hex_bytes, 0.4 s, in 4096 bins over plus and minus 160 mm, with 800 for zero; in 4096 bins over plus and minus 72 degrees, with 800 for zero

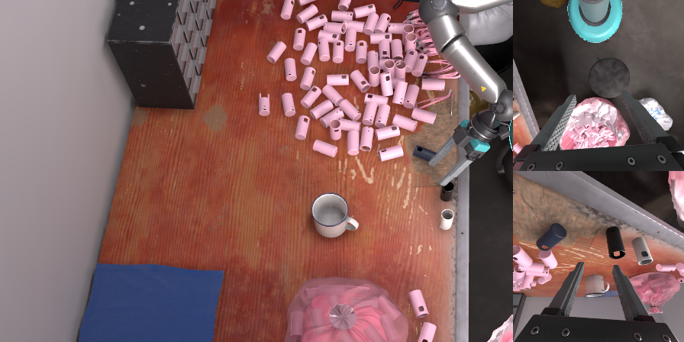R 238 1638 848, -59 76 -28, 28 -13 -95, 50. L 660 1489 844, 0 100 0, 99 0 -13, 80. Camera 1720, -11 88 47, 99 12 0

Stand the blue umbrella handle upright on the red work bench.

83360483290F9E3A0F5EF800801800800800800000
